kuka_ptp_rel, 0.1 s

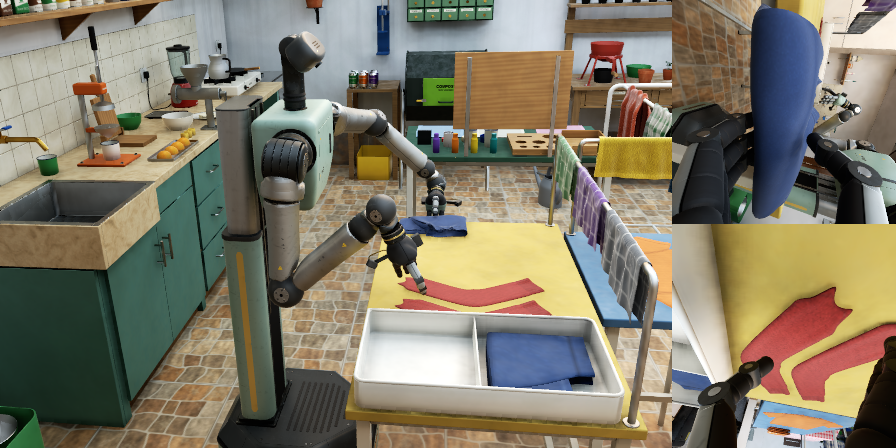R joints -7 7 3 144 21 -114 -129, 422 -282 84, 42 2 -91, -33 94 -13, 106, tips 0 -21 144, 23 103 128, 0 103 129, -23 104 128. L joints 66 67 -116 60 -9 87 -146, 449 406 -2, 0 -96 -27, 0 -27 96, 49, tips 0 36 145, 23 -32 147, 0 -31 147, -23 -32 147. Torso joints 685. Base. Camera 478 -1783 869, -16 91 -37, 99 16 -4

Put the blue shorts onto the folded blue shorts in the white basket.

R: GRIP(106.2)
L: PTP_REL {A1 0.03, A2 -0.03, A3 -0.04, A4 -0.16, A5 0.02, A6 0.15, A7 0.03}
L: GRIP(40.4)
L: SET_thumb({thumb_x 0.0, thumb_y -1.3, thumb_z 0.0})
L: SET_index({index_x 0.0, index_y 1.3, index_z 0.0})
L: SET_middle({middle_x 0.0, middle_y 1.4, middle_z 0.0})
L: SET_ring({ring_x 0.0, ring_y 1.3, ring_z 0.0})
